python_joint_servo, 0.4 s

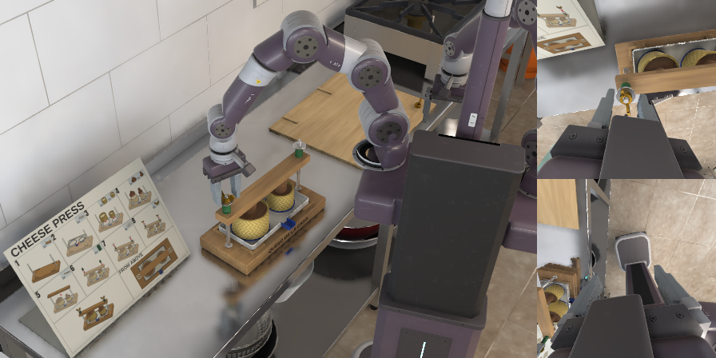R joints -47 7 20 113 0 40 47, 282 48 299, 0 0 -100, 0 -100 0, 94. L joints 112 21 28 97 0 34 -63, -84 539 220, 0 -1 -100, 75 -66 1, 42. Torso joints 823. Base. Camera -1306 80 1361, 74 21 -64, 28 -96 0
right.servo_j([-0.813, 0.120, 0.351, 1.968, 0.000, 0.704, 0.813])
right.gripper.move(0.094)
left.servo_j([1.961, 0.366, 0.488, 1.696, -0.004, 0.600, -1.107])
left.gripper.move(0.042)
torso.move(0.823)
base.move(0.000, 0.000, 0.000)

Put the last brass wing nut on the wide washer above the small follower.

left.servo_j([1.837, 0.142, 0.477, 1.872, -0.004, 0.655, -1.048])
